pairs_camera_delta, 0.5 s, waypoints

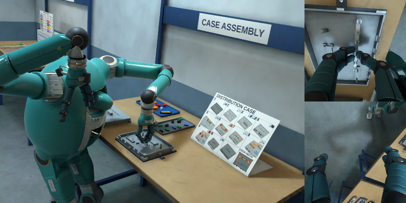R -250 28 1015, -9 94 34, 38 -29 88, 126, tips 0 -75 146, 12 74 147, -12 74 147. L -41 196 1554, -9 93 35, -79 14 -60, 1, tips 0 10 145, 12 -8 147, -12 -8 147. Base. Camera 780, 9 -93 -34

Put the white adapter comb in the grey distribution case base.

R: position x=+0 y=+0 z=+0 rotation rx=+0.0 ry=-0.1 rz=+0.3 index index_x=+0 index_y=+0 index_z=+0 middle middle_x=+0 middle_y=+0 middle_z=+0 | L: position x=+1 y=+7 z=+1 rotation rx=-3.4 ry=-2.2 rz=+3.5 grip=-1 thumb thumb_x=+0 thumb_y=-6 thumb_z=-3 index index_x=+0 index_y=+5 index_z=-2 middle middle_x=+0 middle_y=+5 middle_z=-2 | base forward=+0 left=+0 turn_left=+0.0
